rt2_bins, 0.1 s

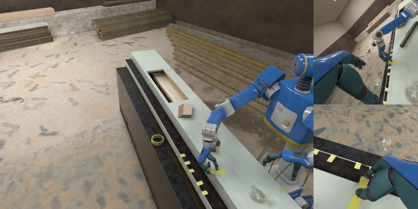R 636 108 781, -43 48 -76, 83 -11 -54, 13, tips 16 27 125, 15 66 126, 6 43 74. L 519 379 1021, 17 -20 -97, -62 74 -26, 96, tips 15 12 123, 21 -106 124, 4 -106 125. Base. Camera 1220 878 1786, -28 -80 -54, -94 33 0

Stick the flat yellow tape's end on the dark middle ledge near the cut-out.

0 128 128 130 128 128 128 237 128 129 128 128 126 128 128 128 128 128 128 128 128 128 128 0 128 128 128 128 128 128 128 128 128 128 128 128
